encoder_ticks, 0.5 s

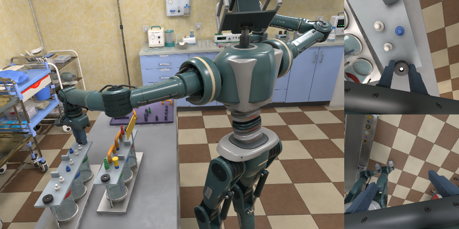R joints 30 106 -7 125 -64 101 -148, 281 -386 340, 0 0 -100, 0 -100 0, 110. L joints 58 97 -68 83 -85 82 -80, 321 626 160, -1 -1 -100, 92 40 -1, 29. Torso joints 482. Base. Camera -660 777 731, 75 -47 -46, -55 -83 -5
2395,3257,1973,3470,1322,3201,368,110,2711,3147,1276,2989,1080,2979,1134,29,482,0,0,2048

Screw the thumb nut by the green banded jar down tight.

2395,3257,1973,3470,1322,3201,368,110,2710,3150,1276,2990,1085,2974,1101,40,482,0,0,2048
